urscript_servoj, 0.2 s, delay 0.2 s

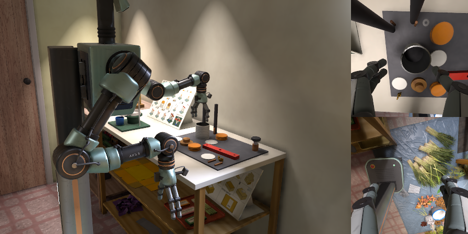R joints -45 6 140 0 -95 93, 185 -262 825, 0 -6 -100, 1 -100 6, 126, tips 0 -75 146, 12 74 147, -12 74 147. L joints 53 10 50 6 -103 94, 655 338 954, 0 1 -100, 19 -98 0, 95, tips 0 57 145, 12 -55 147, -12 -56 147. Torso joints 759. Base. Camera -197 -1150 1426, 41 87 -27, 91 -42 1
servoj([-0.7819, 0.0981, 2.4433, 0.0086, -1.6585, 1.6312]) # right
rq_move(0) # right
set_thumb([0.000, -0.075, 0.146]) # right
set_index([0.012, 0.074, 0.147]) # right
set_middle([-0.012, 0.074, 0.147]) # right
servoj([0.9323, 0.1814, 0.8687, 0.1061, -1.8009, 1.6409]) # left
rq_move(62) # left
set_thumb([0.000, 0.057, 0.145]) # left
set_index([0.012, -0.055, 0.147]) # left
set_middle([-0.012, -0.056, 0.147]) # left
set_torso([0.759])
set_base([0.000, 0.000, 0.0000])

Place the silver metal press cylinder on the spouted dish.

servoj([-0.7823, 0.0990, 2.4435, 0.0096, -1.6584, 1.6319]) # right
servoj([0.9747, 0.1496, 0.7781, 0.0795, -1.7554, 1.6507]) # left
set_index([0.012, -0.056, 0.147]) # left
set_base([0.000, 0.000, 0.0001])
